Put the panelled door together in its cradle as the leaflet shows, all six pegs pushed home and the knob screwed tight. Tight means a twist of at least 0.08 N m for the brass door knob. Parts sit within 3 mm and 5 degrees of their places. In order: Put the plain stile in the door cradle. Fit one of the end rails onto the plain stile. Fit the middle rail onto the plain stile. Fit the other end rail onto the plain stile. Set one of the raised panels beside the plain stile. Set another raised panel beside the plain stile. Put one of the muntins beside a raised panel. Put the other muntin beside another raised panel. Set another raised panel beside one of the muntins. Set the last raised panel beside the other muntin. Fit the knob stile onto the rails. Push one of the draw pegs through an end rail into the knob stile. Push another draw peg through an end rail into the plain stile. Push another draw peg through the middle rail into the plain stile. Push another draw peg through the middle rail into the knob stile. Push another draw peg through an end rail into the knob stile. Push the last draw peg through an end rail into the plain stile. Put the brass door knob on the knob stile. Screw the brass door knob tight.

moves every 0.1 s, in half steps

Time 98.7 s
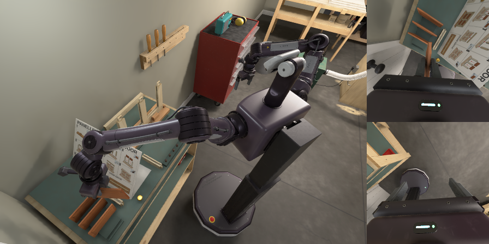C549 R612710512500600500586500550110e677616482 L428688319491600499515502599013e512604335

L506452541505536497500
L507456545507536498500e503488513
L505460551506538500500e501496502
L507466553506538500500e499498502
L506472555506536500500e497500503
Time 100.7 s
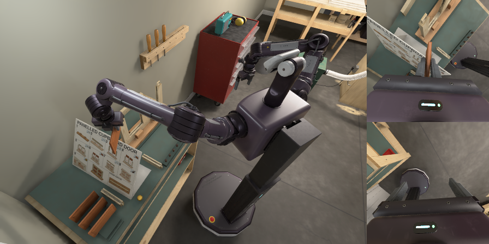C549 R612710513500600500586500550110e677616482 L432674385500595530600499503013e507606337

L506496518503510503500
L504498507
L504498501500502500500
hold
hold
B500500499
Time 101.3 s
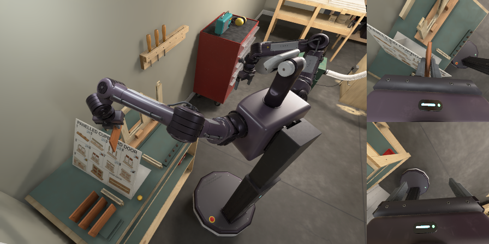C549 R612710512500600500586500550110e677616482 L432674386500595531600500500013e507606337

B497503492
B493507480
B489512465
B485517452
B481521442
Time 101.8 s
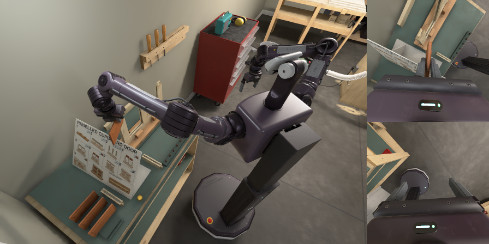C549 R623710505500600500591500541110e684616468 L431674398503595531599500490013e501606341

B479523434
B478525430
B478525429
L500498500 B478524430
B480523435
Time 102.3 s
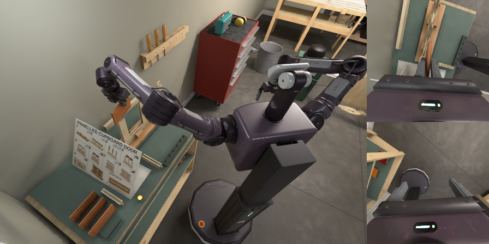C549 R647710480500600500599500516110e697616428 L433674426511595529593500464013e486606354

B482520444
B485516454
B489511467
B494507481
hold
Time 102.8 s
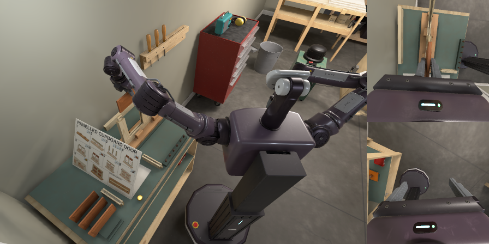C549 R658710462500600500600500500110e699616404 L438674442516595527587500450013e479606363

hold
hold
hold
hold
hold
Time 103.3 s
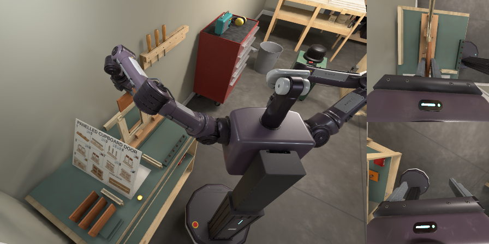C549 R658710462500600500600500500110e699616404 L438674443515595527587500450013e479606363

hold
hold
L504496499
L506496500
hold
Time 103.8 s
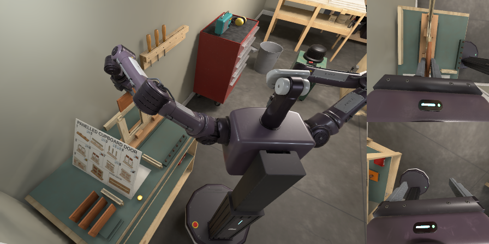C549 R658710462500600500600500500110e699616404 L439674443515595527587500450013e479606363

hold
hold
hold
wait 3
L503506497
L503518497500502500500
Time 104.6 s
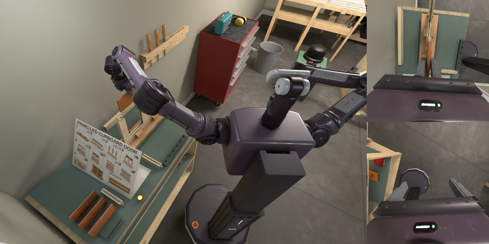C549 R658710462500600500600500500110e699616404 L439674443515595527587500450013e479606363

L503530497
L501534498
L501532496
L503528497
L503522497
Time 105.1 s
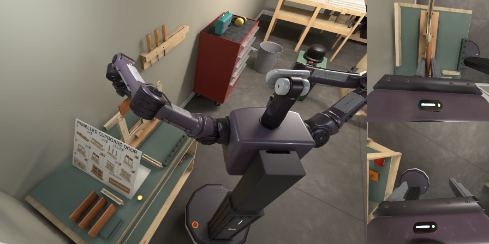C549 R657710462500600500600500500110e699616404 L439683443516595527586500449013e475610361

L503516497
L503508497
L503504497
hold
hold
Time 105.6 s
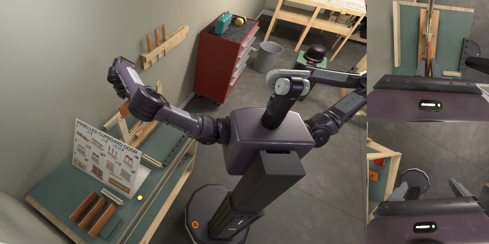C549 R658710462500600500600500500110e699616404 L439687443516595527586500449013e474612361

hold
L502514499
L502534499
L501554496
L501564496
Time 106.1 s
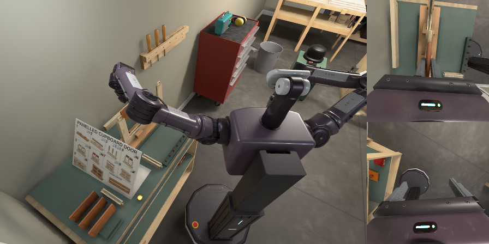C549 R658710462500600500600500500110e699616404 L439696443516595526586500449013e472615360

L503570497
L502572499
L502574499
L503572497
L503572497
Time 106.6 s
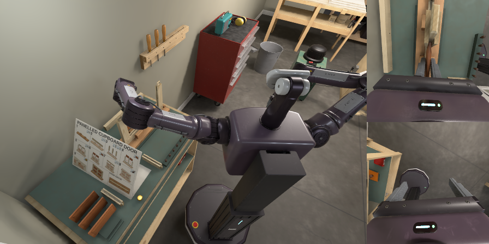C549 R658710462500600500600500500110e699616404 L439717443516595527586500449013e467624361

L501568496
L501558496
L502544499
L502530499
L501518496
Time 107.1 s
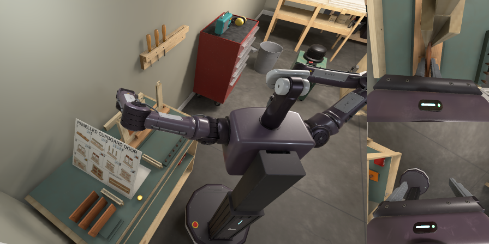C549 R658710462500600500600500500110e699616404 L438731443516595526586500449013e463630364

L503510497
L502504499
hold
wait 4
L503504497500500500515
hold
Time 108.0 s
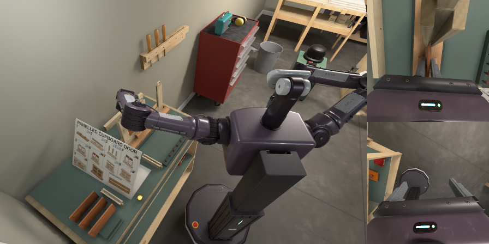C549 R658710462500600500600500500110e699616404 L438731443516595527586500449013e463631364

hold
hold
hold
hold
L502496499
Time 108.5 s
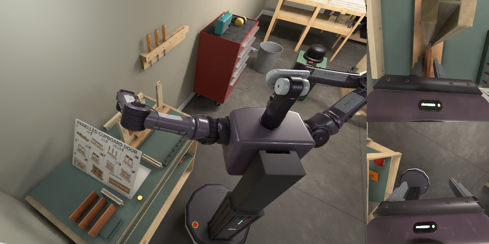C549 R657710462500600500600500500110e699616404 L438732443516595526586500449028e463631364

hold
hold
hold
L502482499
L503464497
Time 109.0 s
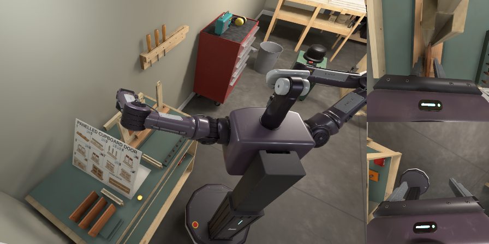C549 R657710462500600500600500500110e699616404 L438730443516595527586500449028e463630364

L503446497e506486491
L502434499
L498426501
L490422506
L482414514
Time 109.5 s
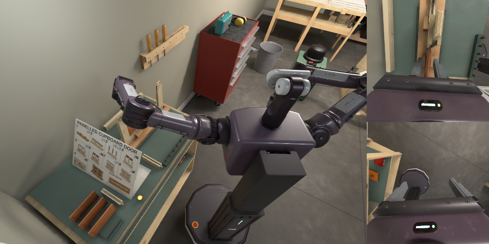C549 R658710462500600500600500500110e699616404 L437710444516595527586500449028e466624362

L476408519498500499503
L474404520
L479400517
L491398510
L504396499
